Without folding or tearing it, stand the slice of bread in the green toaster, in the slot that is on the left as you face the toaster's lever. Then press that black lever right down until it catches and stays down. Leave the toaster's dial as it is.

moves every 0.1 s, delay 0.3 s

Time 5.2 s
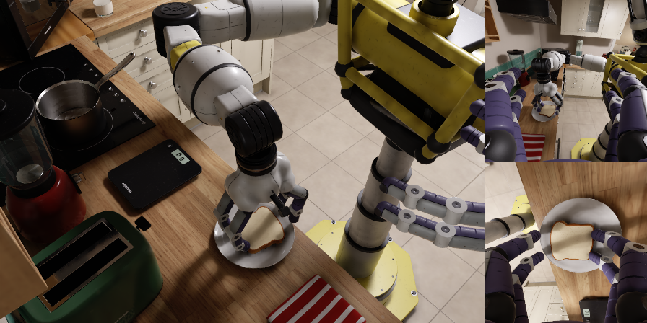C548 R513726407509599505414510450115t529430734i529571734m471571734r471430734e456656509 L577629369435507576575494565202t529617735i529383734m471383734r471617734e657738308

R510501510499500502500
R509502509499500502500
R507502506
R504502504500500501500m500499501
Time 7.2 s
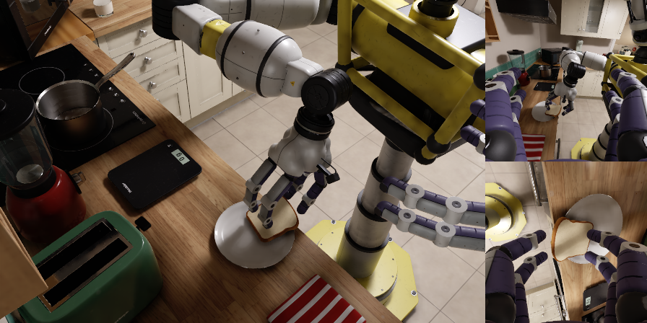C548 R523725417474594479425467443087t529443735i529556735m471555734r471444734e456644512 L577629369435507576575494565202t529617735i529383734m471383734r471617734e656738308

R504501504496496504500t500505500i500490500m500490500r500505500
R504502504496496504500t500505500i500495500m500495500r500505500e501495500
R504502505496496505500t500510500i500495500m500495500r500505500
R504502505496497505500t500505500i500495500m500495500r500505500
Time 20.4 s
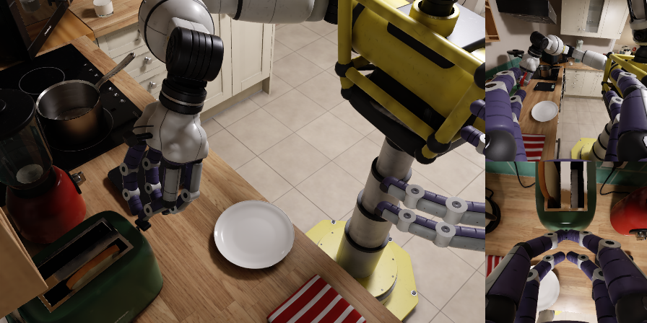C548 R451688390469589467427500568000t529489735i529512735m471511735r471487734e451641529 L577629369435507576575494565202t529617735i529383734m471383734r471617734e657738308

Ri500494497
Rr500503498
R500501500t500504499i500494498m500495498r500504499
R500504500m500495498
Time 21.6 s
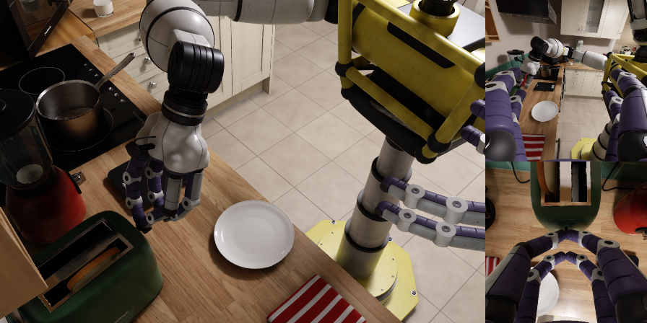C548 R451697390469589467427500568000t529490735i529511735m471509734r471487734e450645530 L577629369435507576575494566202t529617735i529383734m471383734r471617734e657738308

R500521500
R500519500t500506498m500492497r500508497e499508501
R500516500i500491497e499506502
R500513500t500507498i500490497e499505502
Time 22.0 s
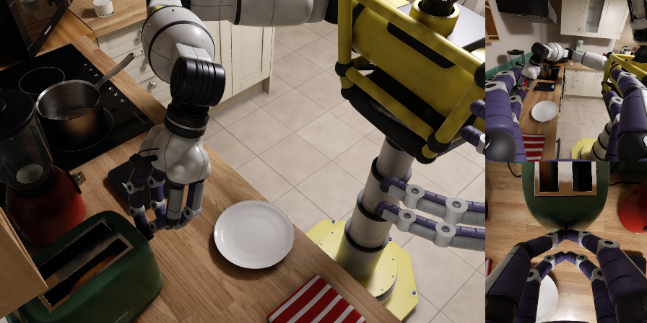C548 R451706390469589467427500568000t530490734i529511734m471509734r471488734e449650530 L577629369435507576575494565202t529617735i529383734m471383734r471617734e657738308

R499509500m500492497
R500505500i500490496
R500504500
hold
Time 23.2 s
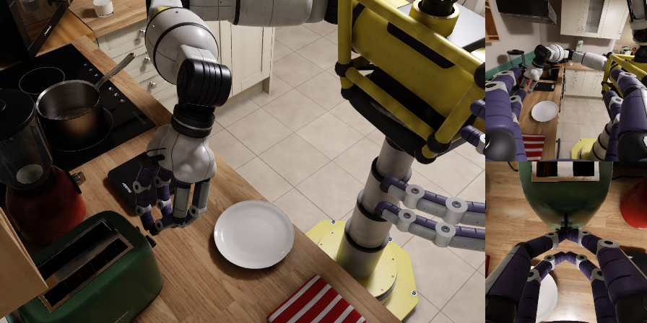C548 R457701395468589466427500568000t530488734i529511734m471511733r471488733e448648534 L577629369435507576575494565202t529617735i529383734m471383734r471617734e657738308

R519465520t500479501i500522501m500522501r500478501
R517470518t500470500i500532500m500532500r500468500
R515475516t500466500i500536500m500536500r500464500e503482504
R512482513t500464500i500538500m500538500r500463500
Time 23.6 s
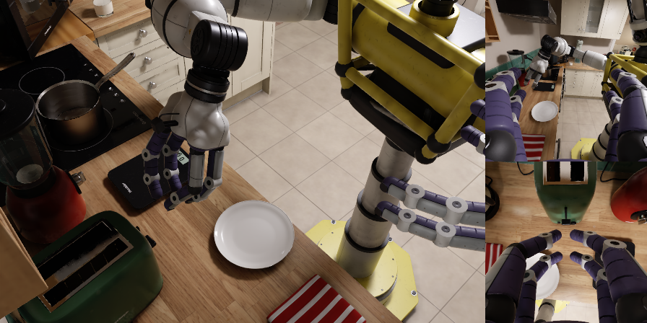C548 R464687403468588466427500568034t530469735i529529735m471529734r471471734e449640538 L577629369435507576575494565202t529617735i529383734m471383734r471617734e657738308

R509488510t500465500i500536500m500536500r500464500
R505494505
Ri500512499
hold
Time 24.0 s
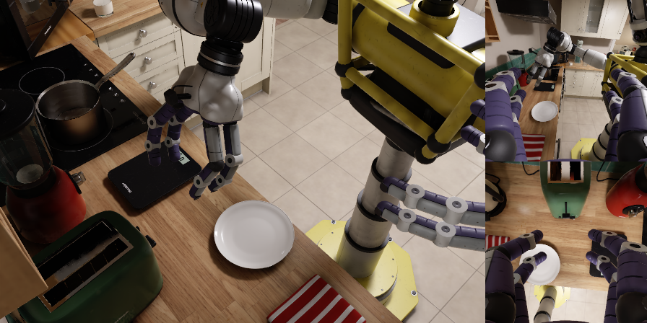C548 R469678409469589466427500568137t530418735i529581736m471581735r471419735e449635541 L577629369435507576575494565202t529617735i529383734m471383734r471617734e657738308

hold
hold
hold
hold
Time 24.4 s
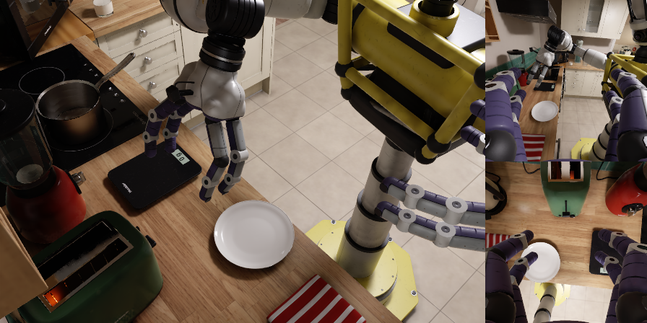C548 R469678409469589467427500568149t530413735i529587735m471587735r471413735e449634541 L577629369435507576575494565202t529617735i529383734m471383734r471617734e657738308

hold
hold
hold
hold
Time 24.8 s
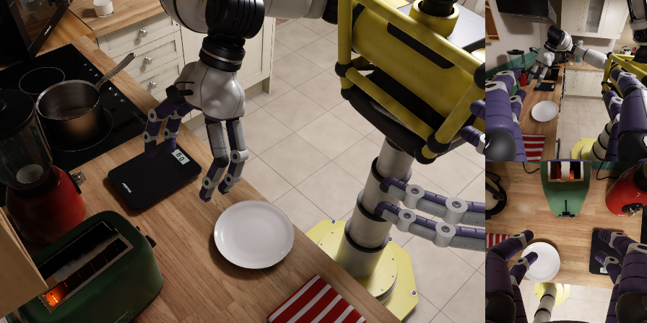C548 R469678409469589467427500568149t530412735i529588735m471587735r471413735e449634541 L577629369435507576575494565202t529617735i529383734m471383734r471617734e657738308

hold
hold
hold
hold
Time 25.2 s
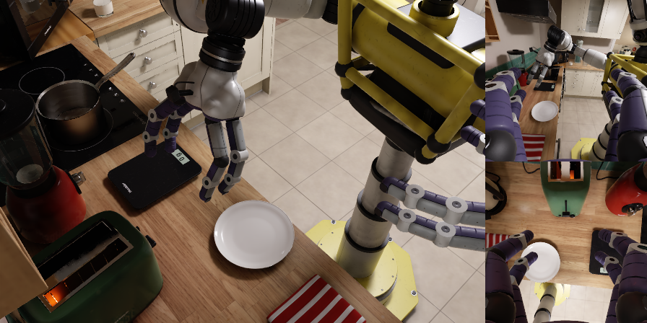C548 R469678409469589467427500568149t530412735i529588735m471587735r471413735e449634541 L577629369435507576575494565202t529617735i529383734m471383734r471617734e657738308

hold
hold
hold
hold
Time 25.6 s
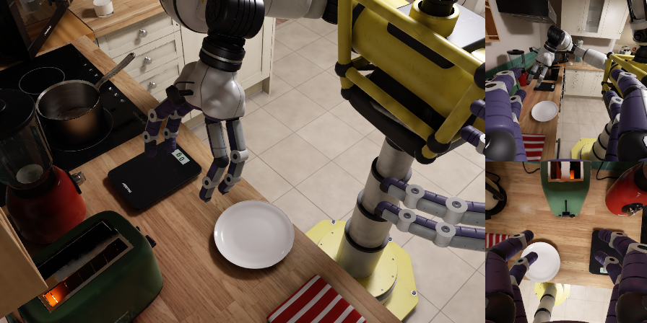C548 R469678409469589467427500568149t530412735i529588735m471587735r471413735e449634541 L577629369435507576575494565202t529617735i529383734m471383734r471617734e657738308

done
